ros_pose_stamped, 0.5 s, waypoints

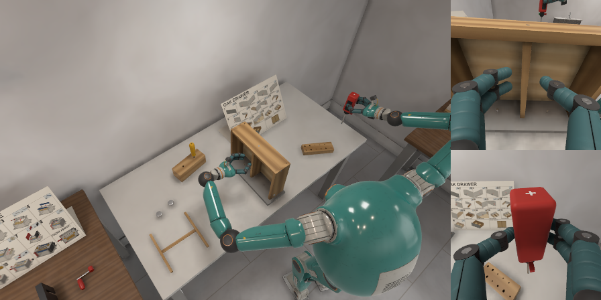R 547 -327 336, 92 25 -31, 27 -96 3, 34, tips 0 -21 142, 12 30 148, -12 31 148. L 504 295 220, 22 -95 -22, -97 -23 1, 39, tips 0 29 145, 12 -28 147, -12 -28 147. Base. Camera -218 681 1403, 56 -22 -80, -38 -92 -2
right_pose: {position: {x: 0.5475, y: -0.3270, z: 0.3360}, orientation: {x: -0.799, y: -0.121, z: -0.585, w: 0.068}}
right_gripper: {position: 0.0344}
right_thumb: {thumb_x: 0.0000, thumb_y: -0.0210, thumb_z: 0.1417}
right_index: {index_x: 0.0115, index_y: 0.0305, index_z: 0.1479}
right_middle: {middle_x: -0.0115, middle_y: 0.0306, middle_z: 0.1480}
left_pose: {position: {x: 0.5037, y: 0.2950, z: 0.2196}, orientation: {x: 0.613, y: -0.482, z: 0.489, w: 0.391}}
left_gripper: {position: 0.0392}
left_thumb: {thumb_x: 0.0000, thumb_y: 0.0287, thumb_z: 0.1453}
left_index: {index_x: 0.0115, index_y: -0.0277, index_z: 0.1467}
left_middle: {middle_x: -0.0115, middle_y: -0.0275, middle_z: 0.1466}
base: {forward: 0.0000, left: 0.0000, turn_left: 0.000}

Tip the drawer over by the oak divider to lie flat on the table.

right_pose: {position: {x: 0.5471, y: -0.3266, z: 0.3364}, orientation: {x: -0.799, y: -0.121, z: -0.585, w: 0.068}}
right_gripper: {position: 0.0194}
right_thumb: {thumb_x: 0.0000, thumb_y: 0.0182, thumb_z: 0.1152}
right_index: {index_x: 0.0115, index_y: -0.0092, index_z: 0.1325}
right_middle: {middle_x: -0.0115, middle_y: -0.0093, middle_z: 0.1326}
left_pose: {position: {x: 0.5066, y: 0.2836, z: 0.2170}, orientation: {x: 0.614, y: -0.481, z: 0.489, w: 0.391}}
left_gripper: {position: 0.0348}
left_thumb: {thumb_x: 0.0000, thumb_y: 0.0257, thumb_z: 0.1448}
left_index: {index_x: 0.0115, index_y: -0.0247, index_z: 0.1462}
left_middle: {middle_x: -0.0115, middle_y: -0.0245, middle_z: 0.1461}
